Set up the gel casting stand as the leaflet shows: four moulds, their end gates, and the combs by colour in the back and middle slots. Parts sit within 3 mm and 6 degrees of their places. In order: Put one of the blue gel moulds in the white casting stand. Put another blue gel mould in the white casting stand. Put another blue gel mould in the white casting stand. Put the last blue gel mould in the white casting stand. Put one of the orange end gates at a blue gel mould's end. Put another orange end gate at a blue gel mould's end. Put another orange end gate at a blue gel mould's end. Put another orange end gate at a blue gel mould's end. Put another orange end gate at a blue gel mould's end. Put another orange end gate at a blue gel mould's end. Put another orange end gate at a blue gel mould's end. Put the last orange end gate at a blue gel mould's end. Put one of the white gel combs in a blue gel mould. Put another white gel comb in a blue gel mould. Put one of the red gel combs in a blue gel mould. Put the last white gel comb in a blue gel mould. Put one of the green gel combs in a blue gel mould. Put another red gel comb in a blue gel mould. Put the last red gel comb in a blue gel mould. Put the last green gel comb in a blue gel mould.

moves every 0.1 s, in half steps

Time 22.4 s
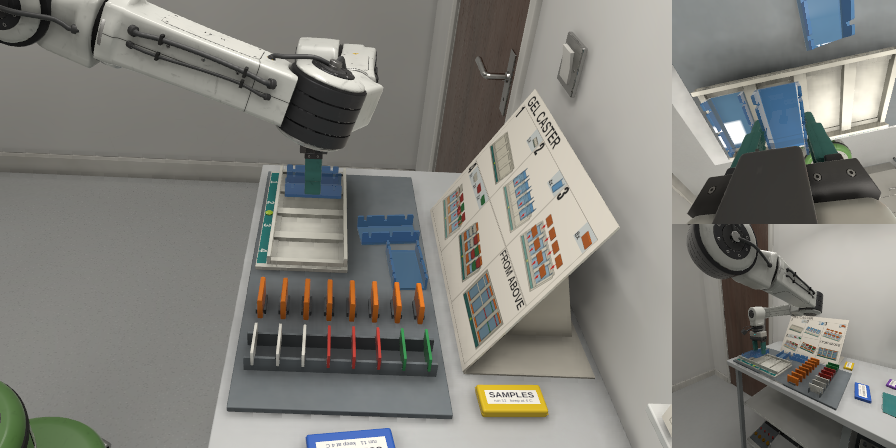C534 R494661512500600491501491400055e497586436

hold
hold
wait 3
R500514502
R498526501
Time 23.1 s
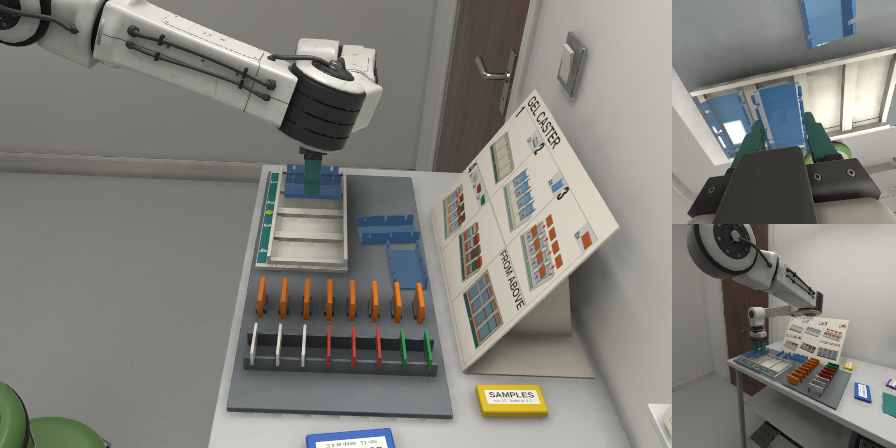C534 R494662512500600491501491400055e497586436

R498526500
R498516500500502500500
R500510502
R499506506502500500500
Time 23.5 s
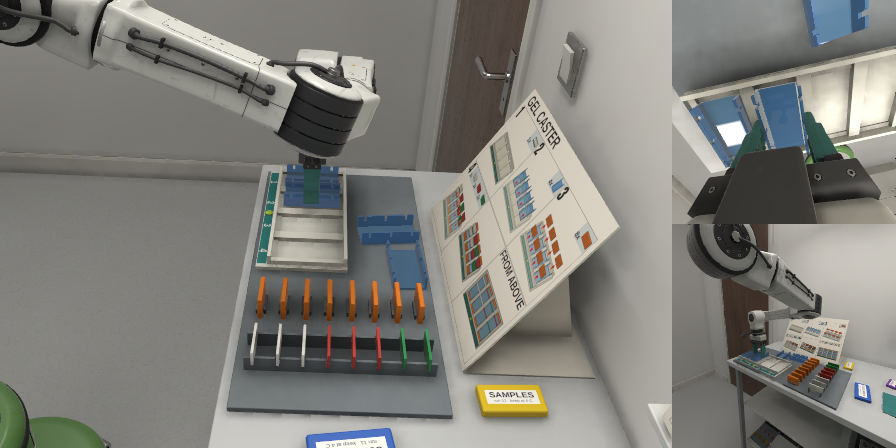C534 R493666512500600491500491400055e496588437

R499506504509498496500
R498508500517500492500
R496506499514500493500
R494502499
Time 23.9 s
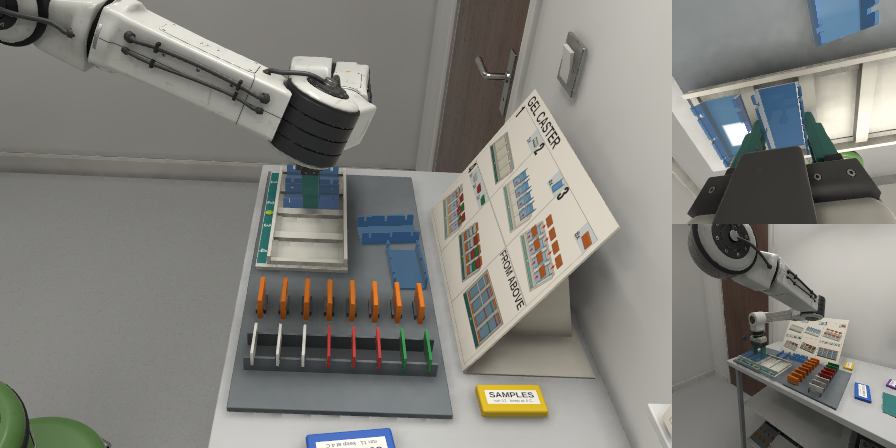C534 R493668512503600500500500400055e495590432

R496504499501500504500
R500504498500500508500
R500504500
R500500500
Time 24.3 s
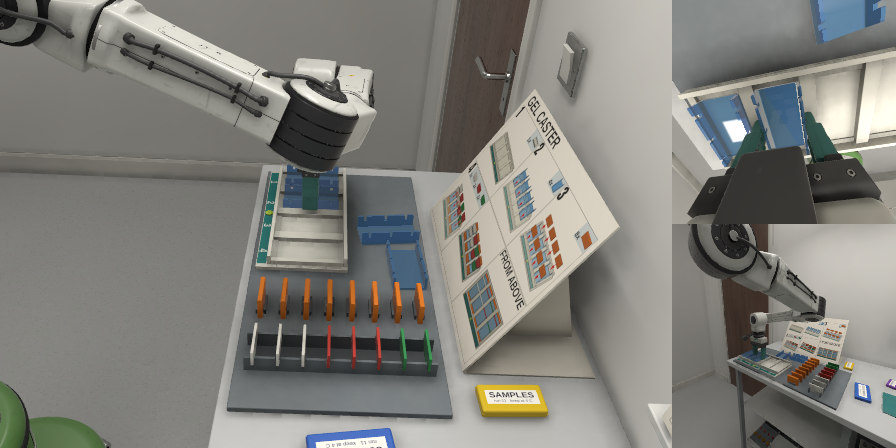C534 R493669512500600500501500400055e495591432

hold
hold
R500500500500500500510
R500500500500500500508
hold
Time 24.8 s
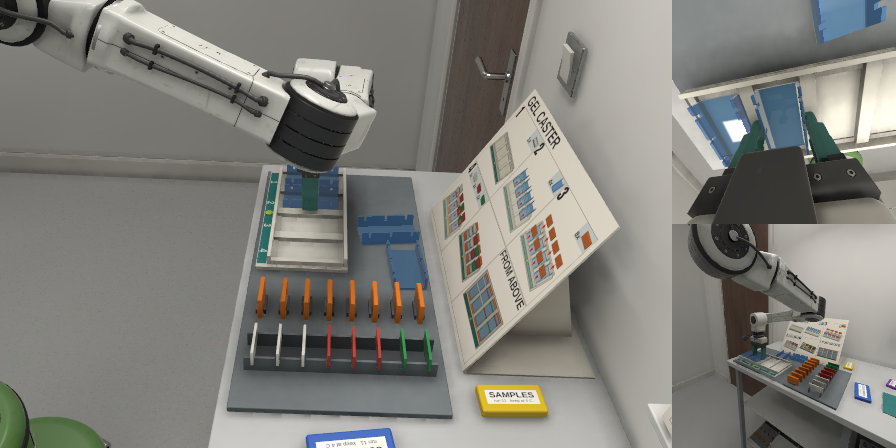C534 R493669512500600500501500400064e495591432

hold
hold
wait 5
R500500498
hold
